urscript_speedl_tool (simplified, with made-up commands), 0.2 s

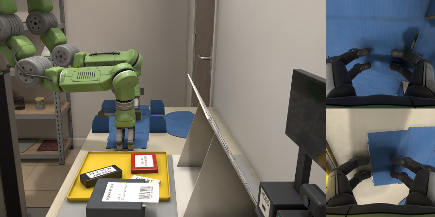R -121 454 1057, 0 99 15, -2 -15 99, 43, tips 18 -30 131, 18 29 130, -18 29 130, -18 -30 131. L -126 451 1351, 1 98 -19, -3 19 98, 42, tips 18 29 129, 18 -30 131, -18 -30 131, -18 29 130. Base. Camera 456, 0 29 96, 100 -1 0

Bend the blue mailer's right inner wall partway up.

right: speedl(in_tool([0.000, 0.034, 0.007, 0.00, 0.00, 0.00]), a=5)
right: rq_move(166)
right: set_thumb([0.005, 0.000, -0.002])
right: set_index([0.000, 0.000, 0.000])
right: set_middle([0.000, 0.000, 0.000])
right: set_ring([0.000, 0.000, 0.000])
left: speedl(in_tool([0.000, 0.000, 0.000, 0.00, 0.00, 0.00]), a=5)
left: rq_move(162)
left: set_thumb([0.002, 0.005, 0.005])
left: set_index([0.000, 0.000, 0.000])
left: set_middle([0.000, 0.000, 0.000])
left: set_ring([0.000, 0.005, 0.003])
set_base([0.000, 0.000, 0.00])
